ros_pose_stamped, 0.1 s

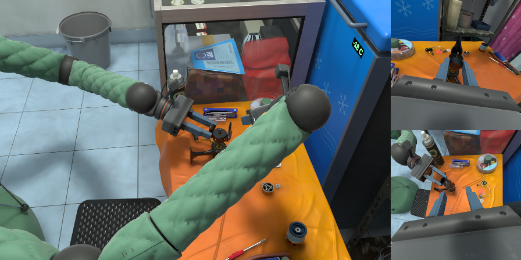R 959 -44 721, -22 66 -72, 96 29 -2, 46. L 862 41 602, 87 -43 -25, -45 -89 0, 30. Camera 752 -666 1336, 7 69 -72, 99 -10 0
right_pose: {position: {x: 0.9591, y: -0.0440, z: 0.7213}, orientation: {x: -0.556, y: -0.742, z: -0.214, w: 0.308}}
right_gripper: {position: 0.0464}
left_pose: {position: {x: 0.8625, y: 0.0415, z: 0.6020}, orientation: {x: 0.771, y: -0.183, z: 0.595, w: 0.139}}
left_gripper: {position: 0.0304}

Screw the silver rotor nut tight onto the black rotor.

left_pose: {position: {x: 0.8620, y: 0.0409, z: 0.5889}, orientation: {x: 0.770, y: -0.183, z: 0.595, w: 0.139}}
left_gripper: {position: 0.0207}
